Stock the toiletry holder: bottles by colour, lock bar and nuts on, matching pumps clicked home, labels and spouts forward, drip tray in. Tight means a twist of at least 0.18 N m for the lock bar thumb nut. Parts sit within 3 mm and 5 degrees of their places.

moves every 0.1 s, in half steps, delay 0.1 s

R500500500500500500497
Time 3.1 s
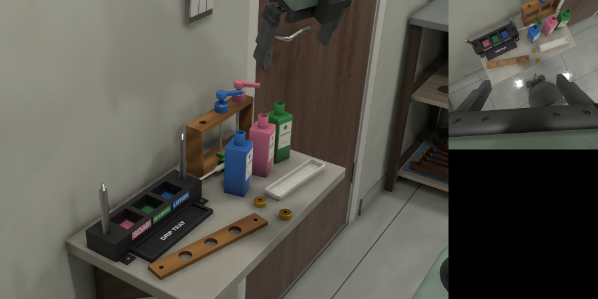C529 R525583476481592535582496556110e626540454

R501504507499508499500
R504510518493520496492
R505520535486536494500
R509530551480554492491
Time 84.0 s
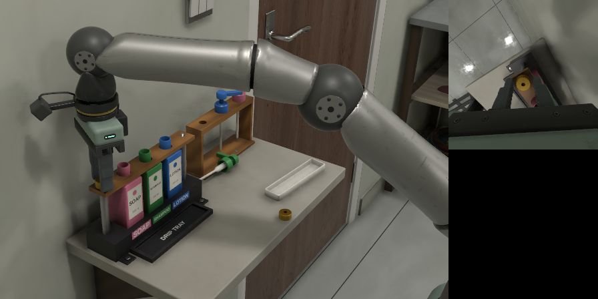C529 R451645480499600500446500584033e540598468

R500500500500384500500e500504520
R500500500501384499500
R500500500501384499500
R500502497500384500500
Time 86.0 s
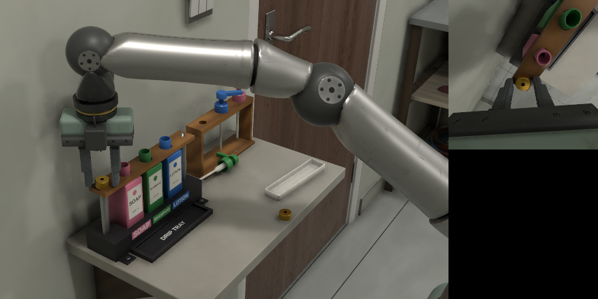C529 R451645480500600500600500506033e540603482

R500500500500592500500
R500500500500614500500
R500500500500618500500
R500500500500616500500
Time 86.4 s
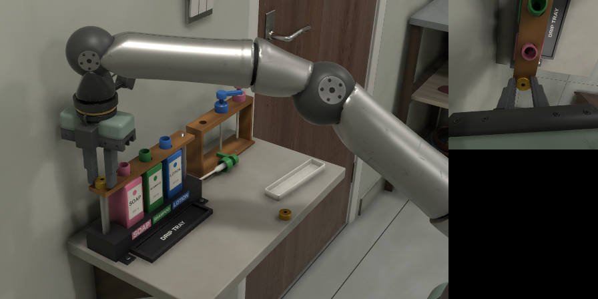C529 R450645480500600500589500454024e540602480

R500500500500616500500
R500500500500616500500e501498493
R500500500500616500500
R500500500500616500500
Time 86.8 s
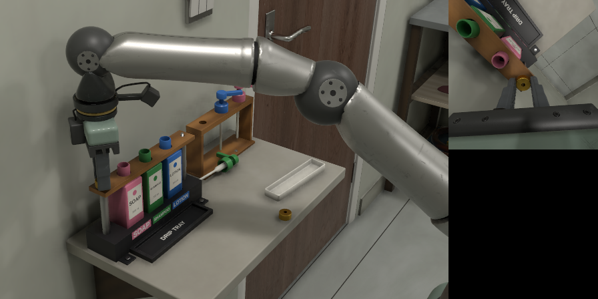C529 R450645480499600500521500402024e540600478

R500500500499616501500
R500500500499616501500
R500500500497616500500
R500500500497616500500
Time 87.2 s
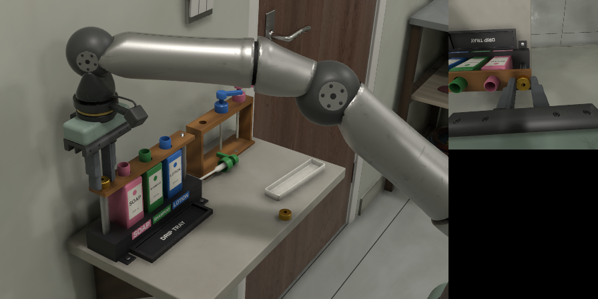C529 R450645480499600500447500415024e540599475

R500500500500616500500
R500500500500616500500
R500500500500616500500
R500500500500616500500
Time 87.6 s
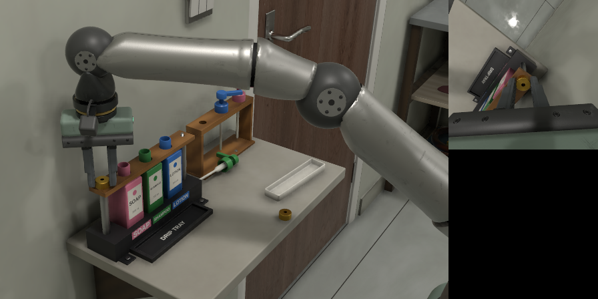C529 R450645480500600500400500497024e540599472

R500500500500616500500e501498493
R500500500500614500500
R500500500500608500500
R500500500500568500500
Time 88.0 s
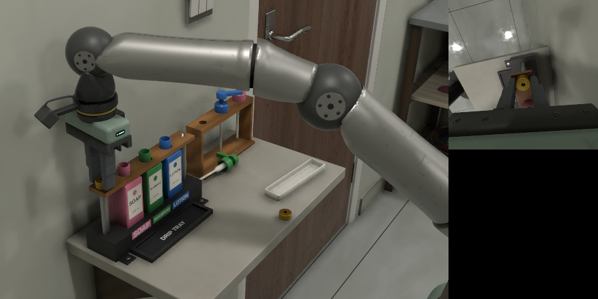C529 R450645480500600500434500575024e540598469

R501500501500518500510
R500500500500464500500
R500500500500426500500
R500500500500412500500
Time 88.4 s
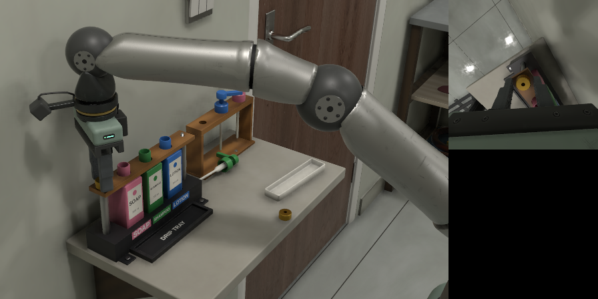C529 R450645480500600500448500586034e540598469

R500500500500408500500
R500502500500408500500
R500500500500414500500
R500500500500448500500
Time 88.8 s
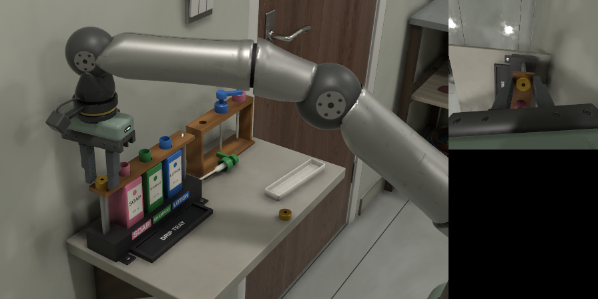C529 R450645480500600500409500541034e540598471

R500500500500482500500
hold
hold
R500500500500524500482
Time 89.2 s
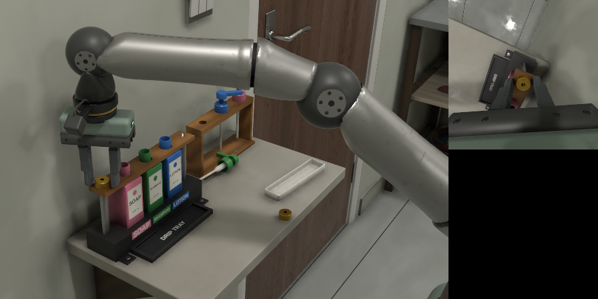C529 R450645480500600500400500510034e540599471

R500500500500548500500
R501500499500556500500
R500500500500554500500
R500500500500554500492
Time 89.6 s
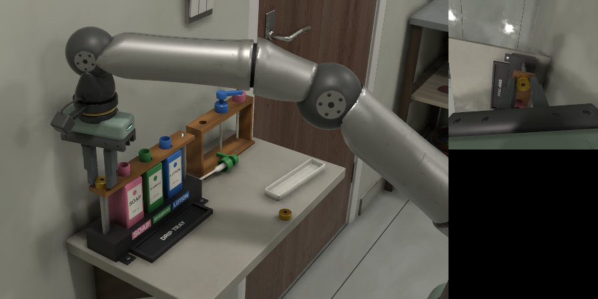C529 R450645480500600500407500537023e540598470

R500500500500496500500
hold
hold
hold
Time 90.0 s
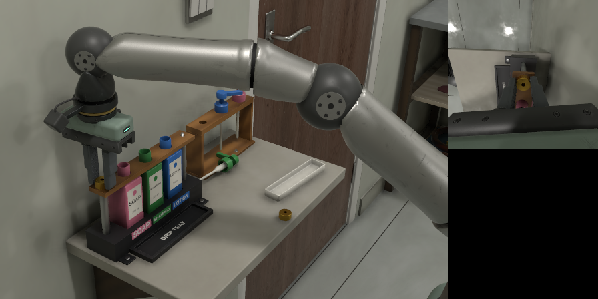C529 R450645480500600500411500545023e540598470

hold
R500498500500498500512
R500496500
hold
hold
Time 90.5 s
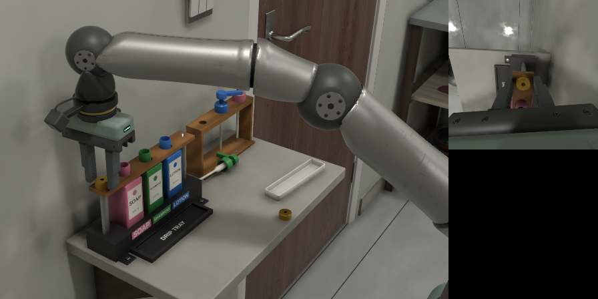C529 R450644480500600500411500545034e540598470

hold
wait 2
R500484500
R503468500500498500500
R514464503500488500500
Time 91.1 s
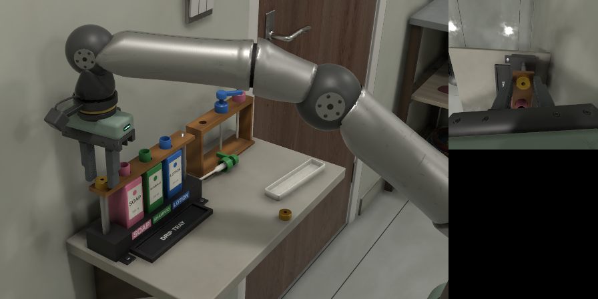C529 R450643480500600500410500545034e539599470

R530470507500476500504
R557484511500456500500
R581500515500436500503
R595510517500424500500
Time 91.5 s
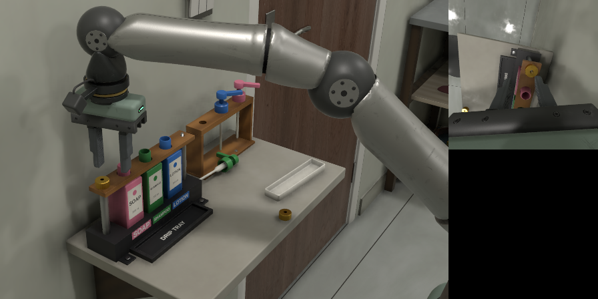C529 R457637481500600500404500526038e547591471

R599514519500418500503
R601514520500418500500
R602516519500418497500
R599522522500416497500
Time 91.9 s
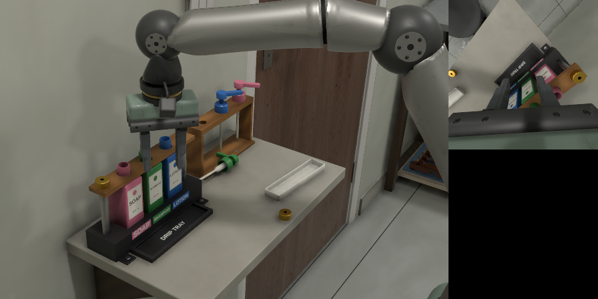C529 R479640485499600500406499467045e569575473

R594528524500416500504
R591536530500416500500
R587544532501416499500
R580550536500416497500
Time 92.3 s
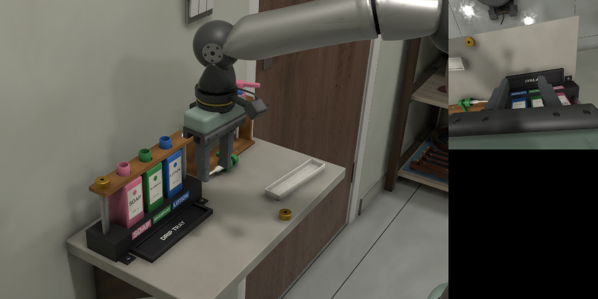C529 R500646490499600500444499417049e586568470

R575556540500416497500
R574558542500416500500
R573558540500418500500
R568556539501422499500
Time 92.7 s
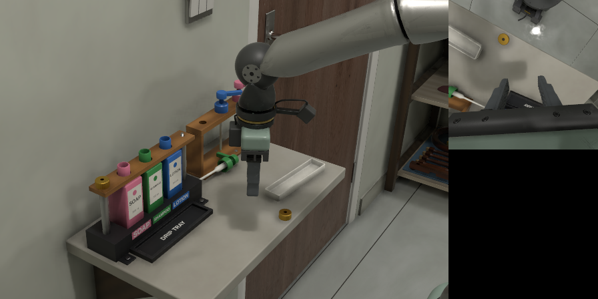C529 R517658499500600500504500400049e595565468

R563552536501428499500
R547536526500446500500
R528522517500466500500
R514512508500484500500
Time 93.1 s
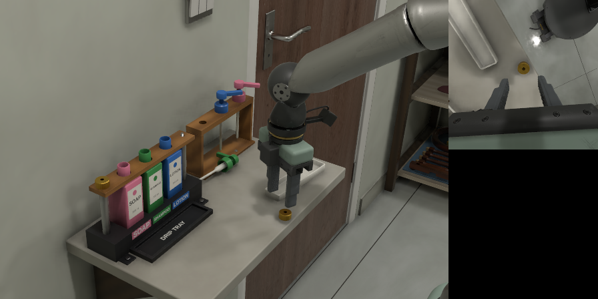C529 R530668506500600500550500413049e598565468

hold
hold
hold
R499510499
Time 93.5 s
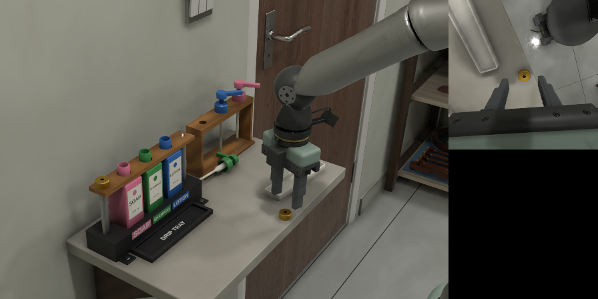C529 R532671507500600500559500419049e599565468

R500520497
R500532497
R501538499
R501534501
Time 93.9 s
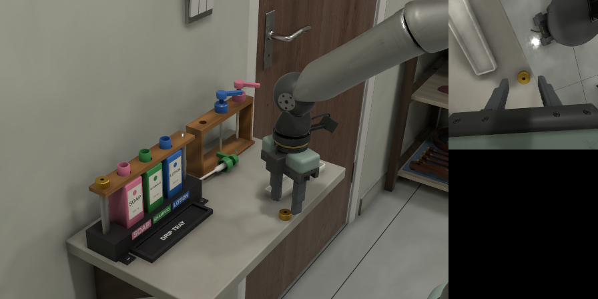C529 R532675507500600500559500419049e597565470

R500522500500500500466
hold
hold
hold
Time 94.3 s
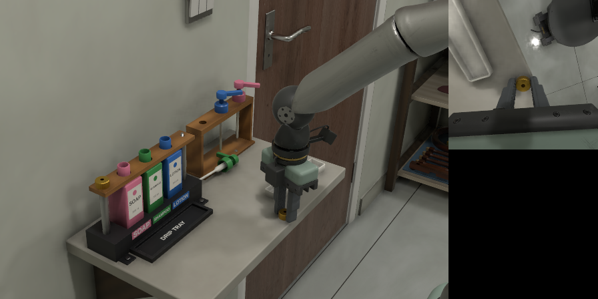C529 R532680507500600500559500419024e595566473

R500484500
R499464501
R493444501500496500500
R484430504501488499500
